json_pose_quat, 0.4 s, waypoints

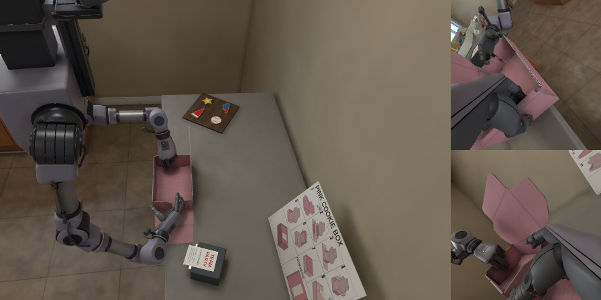R 288 -103 75, -15 98 -14, 97 17 15, 96, tips 15 -12 123, 26 105 125, 5 106 126, -11 40 66, -27 38 60. L 333 140 41, 26 16 -95, 10 98 19, 8, tips 15 -40 122, 22 -63 123, 5 -63 123, -12 -43 56, -28 -40 51. Base. Camera 266 -819 1252, 22 61 -76, 97 -24 8
{"right": {"position": [0.288, -0.103, 0.075], "rotation": [0.463, -0.447, -0.608, -0.466], "gripper": 0.096, "thumb": [0.015, -0.012, 0.123], "index": [0.026, 0.105, 0.125], "middle": [0.005, 0.106, 0.126], "ring": [-0.011, 0.040, 0.066], "little": [-0.027, 0.038, 0.060]}, "left": {"position": [0.333, 0.140, 0.041], "rotation": [0.126, 0.061, 0.986, 0.090], "gripper": 0.008, "thumb": [0.015, -0.040, 0.122], "index": [0.022, -0.063, 0.123], "middle": [0.005, -0.063, 0.123], "ring": [-0.012, -0.043, 0.056], "little": [-0.028, -0.040, 0.051]}, "base": [0.000, 0.000, 0.000]}

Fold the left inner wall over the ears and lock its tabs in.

{"right": {"position": [0.287, -0.103, 0.074], "rotation": [0.464, -0.447, -0.607, -0.465], "middle": [0.005, 0.105, 0.126], "ring": [-0.011, 0.040, 0.067]}, "left": {"position": [0.332, 0.142, 0.041], "rotation": [0.125, 0.058, 0.989, 0.050], "gripper": 0.000, "thumb": [0.021, -0.075, 0.101], "index": [0.021, -0.050, 0.119], "middle": [0.005, -0.048, 0.116]}}
